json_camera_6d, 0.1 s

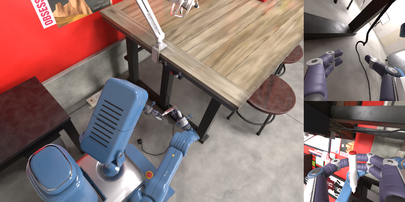R 137 37 1316, -54 -83 12, -9 20 98, 11, tips 0 -17 131, 12 11 130, -12 10 130. L 71 138 1592, 82 57 2, -8 15 -99, 53, tips 0 34 146, 12 -36 146, -12 -37 146. Camera 1491, 3 -58 -81
{"right": {"position": [0.137, 0.037, 1.316], "rotation": [0.837, -0.517, 0.176, -0.085, 0.195, 0.977], "gripper": 0.011, "thumb": [0.000, -0.017, 0.131], "index": [0.012, 0.011, 0.130], "middle": [-0.012, 0.010, 0.130]}, "left": {"position": [0.071, 0.138, 1.592], "rotation": [0.567, -0.807, -0.164, -0.075, 0.148, -0.986], "gripper": 0.053, "thumb": [0.000, 0.034, 0.146], "index": [0.012, -0.036, 0.146], "middle": [-0.012, -0.037, 0.146]}}

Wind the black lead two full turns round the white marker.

{"right": {"position": [0.137, 0.037, 1.316], "rotation": [0.837, -0.517, 0.176, -0.085, 0.195, 0.977], "gripper": 0.000, "thumb": [0.000, 0.007, 0.113], "index": [0.012, -0.007, 0.119], "middle": [-0.012, -0.007, 0.120]}, "left": {"position": [0.071, 0.138, 1.592], "rotation": [0.567, -0.807, -0.164, -0.076, 0.147, -0.986], "gripper": 0.051, "thumb": [0.000, 0.032, 0.145], "index": [0.012, -0.034, 0.146], "middle": [-0.012, -0.033, 0.146]}}
